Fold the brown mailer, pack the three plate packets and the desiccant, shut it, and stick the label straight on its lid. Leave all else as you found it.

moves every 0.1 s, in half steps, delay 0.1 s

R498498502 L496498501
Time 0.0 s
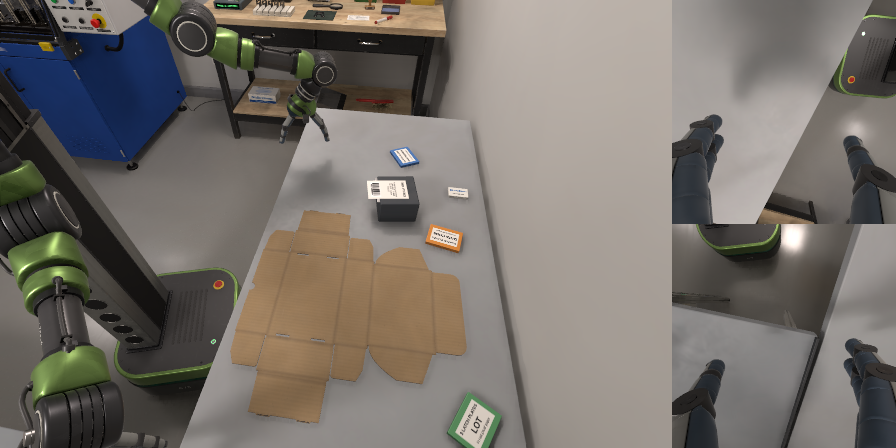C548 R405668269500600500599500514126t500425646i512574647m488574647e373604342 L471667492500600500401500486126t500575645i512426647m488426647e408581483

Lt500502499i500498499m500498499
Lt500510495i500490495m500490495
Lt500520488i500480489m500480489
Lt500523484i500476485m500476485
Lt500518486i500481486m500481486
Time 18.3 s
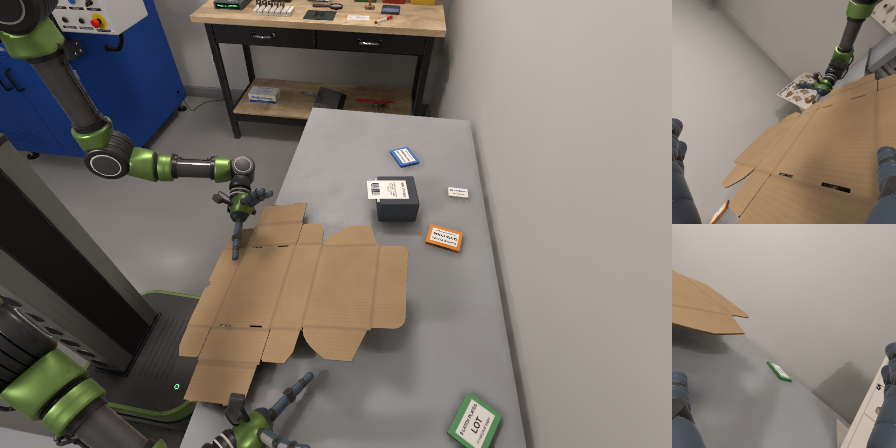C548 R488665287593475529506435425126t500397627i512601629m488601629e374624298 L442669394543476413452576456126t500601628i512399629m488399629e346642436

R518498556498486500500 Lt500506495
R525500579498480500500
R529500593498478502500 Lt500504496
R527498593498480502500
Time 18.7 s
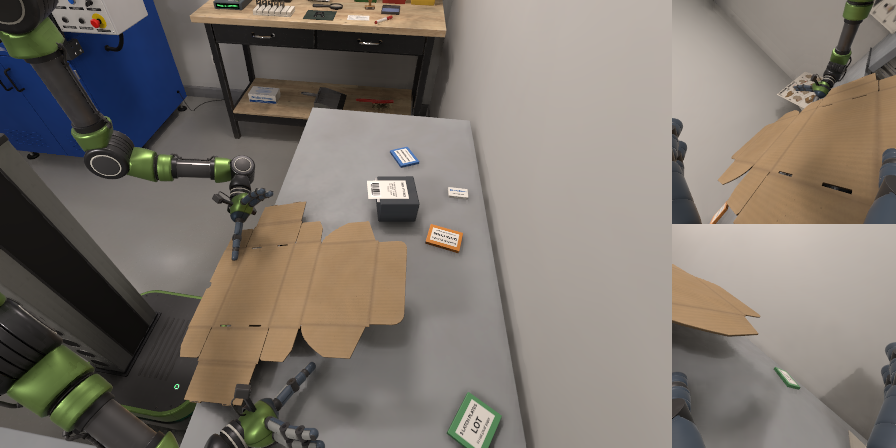C548 R490665294591475534510434425126t500397627i512601629m488601629e377622299 L442669394543476413453576456126t500605625i512399629m488399629e346642436

R521494584498484502500 Lt500501498
R518488570498488502500 L498498502
R513482549498490502500 L498494500t500502497
R508482527 L498490500t500504496
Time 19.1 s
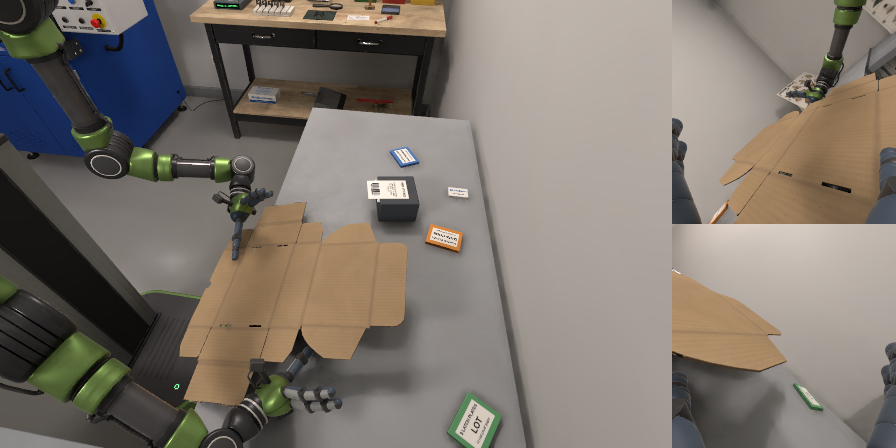C548 R494665308587477543518434427126t500397627i512601629m488601629e383619302 L442669395543476413452576456126t500602628i512399629m488399629e346642436

R502486514500496502500 L500486500
R499492504 L504482499t500505496
L514472500500500500500t500502498
L528466498501500504500
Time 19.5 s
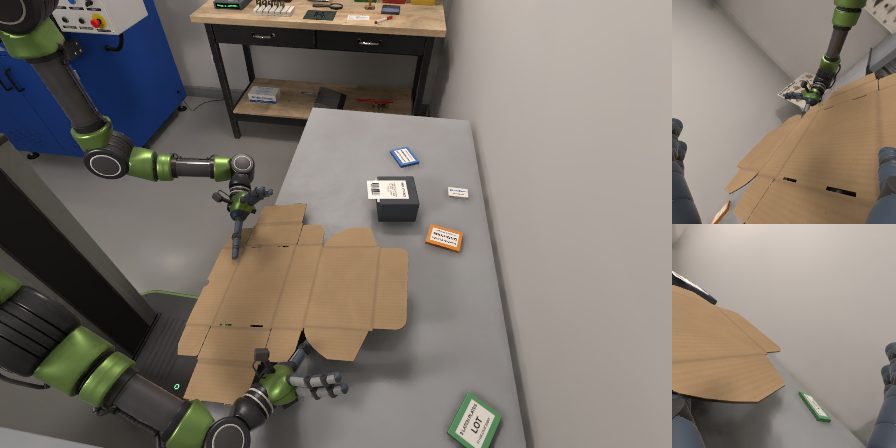C548 R496663312586478546521434428126t500397627i512601629m488601629e382620303 L442668394543476413453576456126t500603627i512399629m488399629e345642436

L557468500500498514500
Rt500501500 L585478501501498524500t500501499
L609490503501498534500
L618500506501498536500
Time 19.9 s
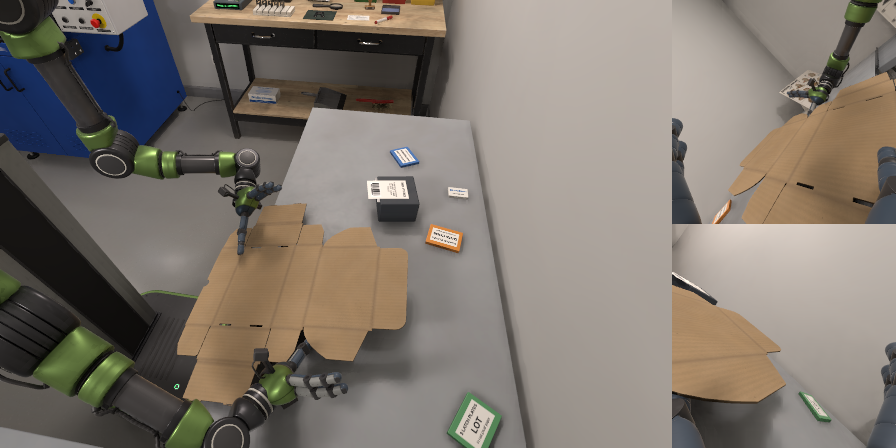C548 R495663312586478546521434428126t500397627i512601629m488601629e382620303 L450663394545479413449574456126t500601628i512399629m488399629e351642437

L604510508500498532500
Rt500497497 L580520507499498522500
L547528506500500512500
Rt500496496 L523534503
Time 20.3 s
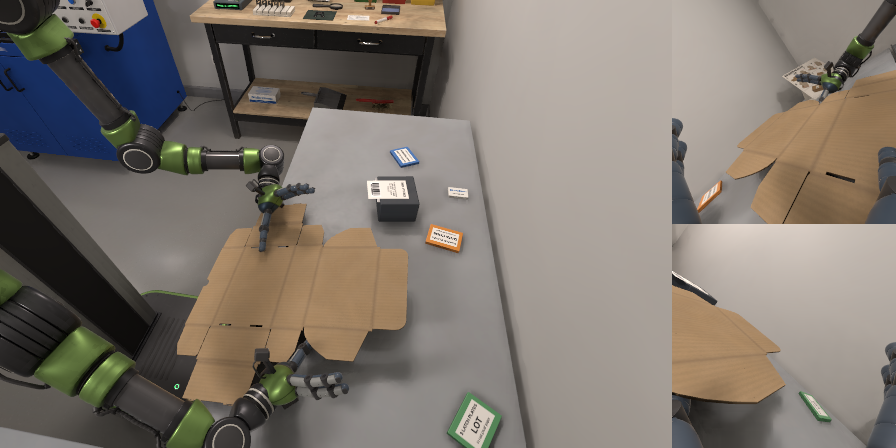C548 R496663312586478546521434428126t500400629i512601629m488601629e382620303 L467665395548487413437563455126t500602628i512399629m488399629e368639440

Rt500495496 L506536503
Rt500494495 L502538502
L500536502t500502498
L500534500504498497500t500504496
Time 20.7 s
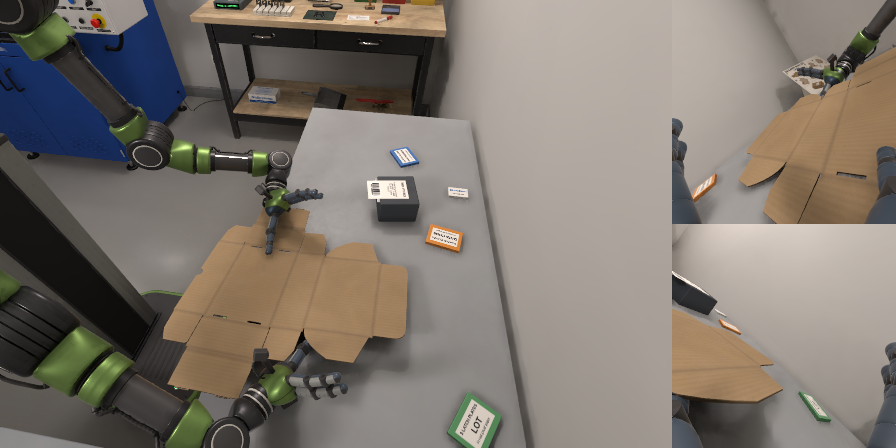C548 R495663311586478546521434428126t500396626i512601629m488601629e382620303 L470669396548487413434560455126t500600629i512399629m488399629e374637440

L502528500t500507494
Lt500509493
Rt500500499 Lt500511491
Lt500512489
